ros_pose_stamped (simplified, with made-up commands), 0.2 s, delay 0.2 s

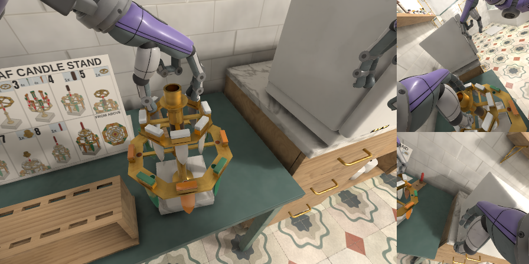R 459 -221 1074, 0 0 -100, 97 25 0, 41, tips 15 19 124, 23 75 125, 7 75 126, -10 40 66. L 436 91 1042, 0 0 -100, -64 77 0, 60, tips 15 -9 124, 23 -84 125, 6 -84 125, -10 -40 65. Base. Camera 192 12 1216, 70 10 -71, 14 -99 0
right_pose: {position: {x: 0.4594, y: -0.2211, z: 1.0739}, orientation: {x: -0.614, y: -0.789, z: -0.001, w: 0.000}}
right_gripper: {position: 0.0411}
right_thumb: {thumb_x: 0.0148, thumb_y: 0.0185, thumb_z: 0.1242}
right_index: {index_x: 0.0234, index_y: 0.0747, index_z: 0.1254}
right_middle: {middle_x: 0.0066, middle_y: 0.0745, middle_z: 0.1256}
right_ring: {ring_x: -0.0100, ring_y: 0.0402, ring_z: 0.0661}
left_pose: {position: {x: 0.4364, y: 0.0906, z: 1.0421}, orientation: {x: -0.340, y: 0.941, z: 0.002, w: 0.001}}
left_gripper: {position: 0.0597}
left_thumb: {thumb_x: 0.0148, thumb_y: -0.0093, thumb_z: 0.1237}
left_index: {index_x: 0.0234, index_y: -0.0840, index_z: 0.1249}
left_middle: {middle_x: 0.0061, middle_y: -0.0840, middle_z: 0.1249}
left_ring: {ring_x: -0.0099, ring_y: -0.0403, ring_z: 0.0652}
base: {forward: 0.0000, left: 0.0000, turn_left: 0.000}

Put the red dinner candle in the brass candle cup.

right_pose: {position: {x: 0.4593, y: -0.2210, z: 1.0742}, orientation: {x: -0.614, y: -0.789, z: -0.001, w: 0.000}}
right_thumb: {thumb_x: 0.0148, thumb_y: 0.0180, thumb_z: 0.1242}
right_index: {index_x: 0.0233, index_y: 0.0749, index_z: 0.1253}
right_middle: {middle_x: 0.0065, middle_y: 0.0743, middle_z: 0.1256}
right_ring: {ring_x: -0.0100, ring_y: 0.0402, ring_z: 0.0662}
left_pose: {position: {x: 0.4364, y: 0.0907, z: 1.0489}, orientation: {x: -0.340, y: 0.941, z: 0.002, w: 0.001}}
left_gripper: {position: 0.0585}
left_thumb: {thumb_x: 0.0147, thumb_y: -0.0103, thumb_z: 0.1247}
left_index: {index_x: 0.0234, index_y: -0.0845, index_z: 0.1249}
left_middle: {middle_x: 0.0061, middle_y: -0.0838, middle_z: 0.1249}
left_ring: {ring_x: -0.0099, ring_y: -0.0403, ring_z: 0.0654}
base: {forward: -0.0001, left: -0.0003, turn_left: 0.000}
